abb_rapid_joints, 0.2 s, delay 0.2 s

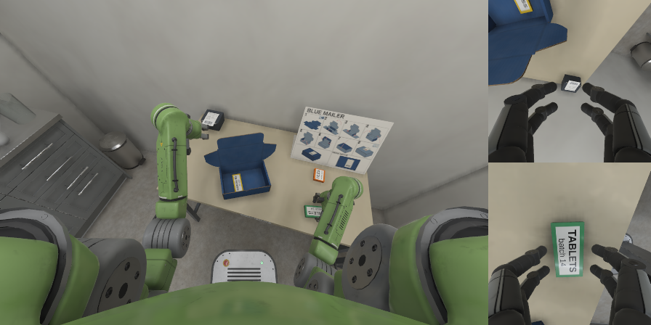R joints 32 -20 28 93 44 -126 -162, 341 -361 851, -1 0 -100, -100 10 1, 68, tips 18 -42 147, 18 42 147, -18 42 147, -18 -42 147. L joints 0 -22 74 76 37 -113 -53, 582 196 1122, 57 0 -82, 0 100 0, 38, tips 18 27 147, 18 -28 147, -18 -27 147, -18 27 147. Torso joints 815. Base. Head 0 57. Camera 102 -1 1648, 54 0 -84, 0 -100 0
T_ROB_R: MoveAbsJ [32.0,-20.1,28.2,92.5,44.4,-126.0,-162.1], vmax, fine, tool0;
T_ROB_R: g_MoveTo 68.1;
T_ROB_R: Set_thumb [18.2,-42.1,146.6];
T_ROB_R: Set_index [18.4,41.9,146.6];
T_ROB_R: Set_middle [-18.4,41.6,146.9];
T_ROB_R: Set_ring [-18.4,-41.8,146.7];
T_ROB_L: MoveAbsJ [-0.3,-21.8,73.9,75.5,36.9,-113.2,-52.7], vmax, fine, tool0;
T_ROB_L: g_MoveTo 38.3;
T_ROB_L: Set_thumb [18.5,26.8,146.8];
T_ROB_L: Set_index [18.4,-27.5,146.9];
T_ROB_L: Set_middle [-18.4,-27.2,146.8];
T_ROB_L: Set_ring [-18.4,27.3,147.0];
Set_torso [815.3];
Set_base [0.0,0.0,0.0];
Set_head [-0.1,57.4];

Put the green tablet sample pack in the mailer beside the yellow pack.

T_ROB_R: MoveAbsJ [32.0,-18.0,23.4,89.9,39.2,-117.1,-167.3], vmax, fine, tool0;
T_ROB_R: g_MoveTo 69.1;
T_ROB_R: Set_thumb [18.2,-42.5,146.6];
T_ROB_R: Set_index [18.4,42.6,146.5];
T_ROB_R: Set_middle [-18.4,42.3,146.9];
T_ROB_R: Set_ring [-18.4,-42.4,146.7];
T_ROB_L: MoveAbsJ [-0.3,-21.9,73.9,75.6,36.9,-113.2,-52.7], vmax, fine, tool0;
T_ROB_L: g_MoveTo 38.5;
T_ROB_L: Set_index [18.4,-27.8,146.9];
T_ROB_L: Set_middle [-18.4,-27.1,146.9];
T_ROB_L: Set_ring [-18.4,27.2,147.0];
Set_base [0.0,0.1,0.0];
